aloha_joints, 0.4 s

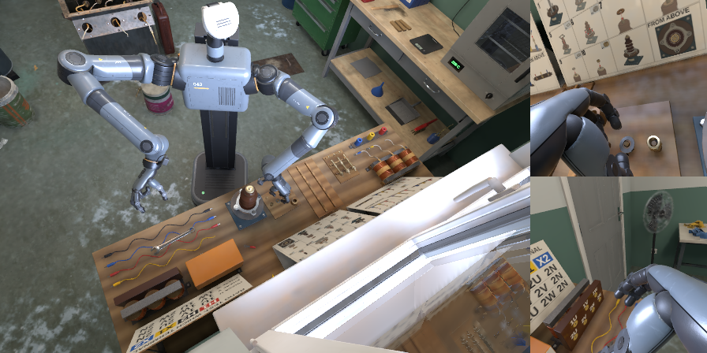R joints 111 82 -112 123 -131 63 -29, 578 -214 324, 55 34 -77, 52 -86 0, 72, tips 17 2 124, 28 91 125, 6 91 124, -13 40 66. L joints 79 68 -122 114 -145 66 -27, 428 319 36, 12 -7 -99, -50 -87 0, 18, tips 18 -22 108, 26 -70 109, 6 -44 75, -13 -40 67. Torso joints 743. Base. Camera 987 66 1344, -46 13 -88, 4 99 12
[1.385, 1.193, -2.128, 1.991, -2.527, 1.149, -0.468, 0.19, 0.018, -0.022, 0.108, 0.026, -0.070, 0.109, 0.006, -0.044, 0.075, -0.013, -0.040, 0.067, 1.929, 1.437, -1.946, 2.149, -2.294, 1.103, -0.501, 0.75, 0.017, 0.002, 0.124, 0.028, 0.091, 0.125, 0.006, 0.091, 0.124, -0.013, 0.040, 0.066, 0.743, 0.000, 0.000, 0.000]

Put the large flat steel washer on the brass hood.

[1.367, 1.181, -2.125, 1.966, -2.537, 1.134, -0.463, 0.19, 0.018, -0.022, 0.108, 0.026, -0.070, 0.109, 0.006, -0.044, 0.075, -0.013, -0.040, 0.066, 1.928, 1.436, -1.946, 2.148, -2.294, 1.102, -0.501, 0.75, 0.017, 0.003, 0.124, 0.027, 0.091, 0.125, 0.006, 0.091, 0.124, -0.013, 0.040, 0.066, 0.743, 0.000, 0.000, 0.000]
